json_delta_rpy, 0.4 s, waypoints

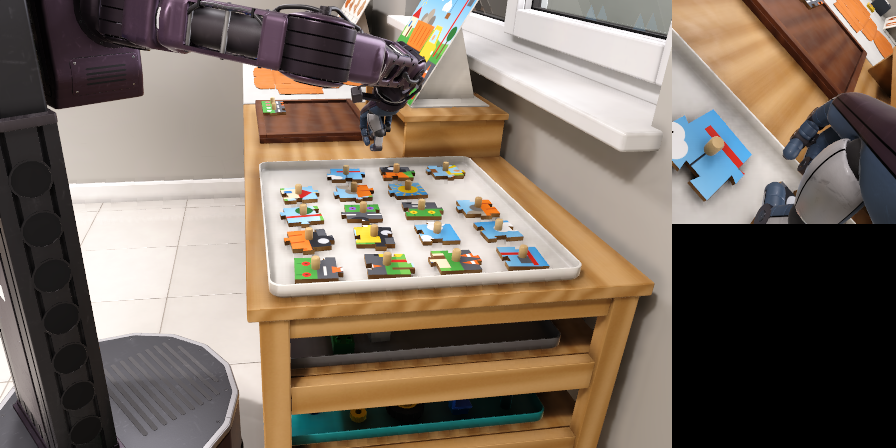R 456 -295 804, 0 0 -100, 45 89 1, 12, tips 15 22 91, 14 57 92, 6 36 62, -8 34 55, -18 33 50. Base. Camera -346 -1037 1161, 63 65 -43, 73 -69 2

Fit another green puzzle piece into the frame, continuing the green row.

{"arm": {"position": {"x": -45.0, "y": -157.4, "z": -9.1}, "rotation": {"roll": 0.1, "pitch": 0.3, "yaw": 8.8}, "thumb": {"thumb_x": 0.2, "thumb_y": -0.4, "thumb_z": -0.2}, "index": {"index_x": 0.0, "index_y": -0.1, "index_z": 0.0}, "middle": {"middle_x": 0.0, "middle_y": 0.0, "middle_z": 0.1}, "ring": {"ring_x": 0.0, "ring_y": 0.0, "ring_z": -0.5}, "little": {"little_x": 0.1, "little_y": 0.0, "little_z": 0.1}}}
